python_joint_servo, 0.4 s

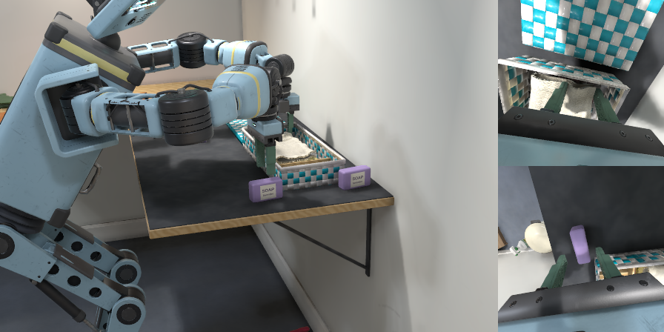R joints 133 59 -95 112 95 -90 45, 486 -297 89, 1 0 -100, -12 99 0, 55. L joints 130 13 -105 61 -77 82 -43, 639 100 44, -1 0 -100, 100 1 -1, 50. Torso joints 307. Base. Camera 134 -1670 590, 21 92 -33, 97 -23 -4
right.servo_j([2.318, 1.038, -1.660, 1.956, 1.660, -1.577, 0.793])
right.gripper.move(0.055)
left.servo_j([2.272, 0.232, -1.831, 1.073, -1.352, 1.430, -0.747])
left.gripper.move(0.050)
torso.move(0.307)
base.move(0.000, 0.000, 0.000)

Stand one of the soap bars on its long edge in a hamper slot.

left.servo_j([2.366, 0.282, -1.789, 1.137, -1.316, 1.521, -0.731])
